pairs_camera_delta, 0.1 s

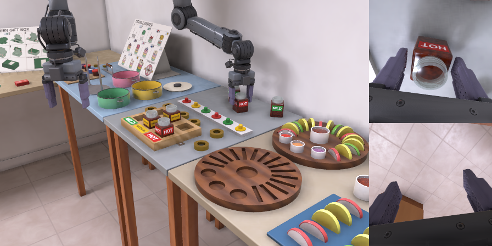R -338 -59 1023, 5 93 38, 98 2 -18, 94. L 231 -95 1445, 3 91 42, 95 -16 28, 68. Base. Camera 573, -3 -91 -42

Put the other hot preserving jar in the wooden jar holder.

R: position x=+0 y=+0 z=+0 | L: rotation rx=-0.1 ry=+0.0 rz=+0.0 grip=-30 | base forward=+0 left=+0 turn_left=+0.0
